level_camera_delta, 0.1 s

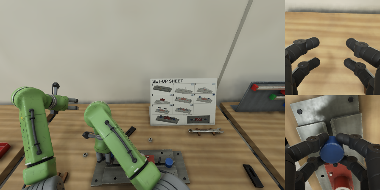R -143 543 302, 0 100 0, 17 0 99, 9, tips 20 -12 144, 18 13 145, -18 12 144, -18 -13 145. L -384 441 522, -1 71 71, 100 0 2, 39, tips 18 28 146, 18 -28 146, -18 -28 146, -18 28 146. Base. Camera 647, 0 58 81, 100 0 0

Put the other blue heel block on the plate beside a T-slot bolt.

R500513498500500500491t498520489i500468481m500469481r500532481 L500500499500500500501t500500500i500500500m500500500r500500500 B500500500
